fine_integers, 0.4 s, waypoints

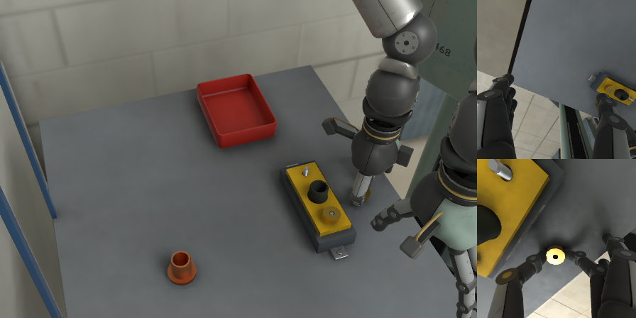R 374 4 17, 1 0 -100, -93 -37 -1, 22, tips 0 -22 144, 23 78 145, 0 17 145, -23 78 145. L 523 200 183, 0 0 -100, 0 -100 0, 126, tips 0 76 145, 23 -74 147, 0 -74 147, -23 -74 147. Base. Camera 958 329 785, -44 -50 -74, -76 65 2
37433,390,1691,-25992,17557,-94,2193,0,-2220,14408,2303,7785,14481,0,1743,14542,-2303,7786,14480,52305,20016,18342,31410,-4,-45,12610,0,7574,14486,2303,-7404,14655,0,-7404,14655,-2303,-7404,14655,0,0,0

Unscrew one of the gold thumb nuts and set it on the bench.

37468,380,1644,-25986,17493,-120,3541,0,-2909,14426,2303,7794,14473,0,2442,14568,-2303,7795,14473,52296,19944,18357,31416,-6,-38,12610,0,7574,14486,2303,-7404,14655,0,-7404,14655,-2303,-7404,14655,1,2,0
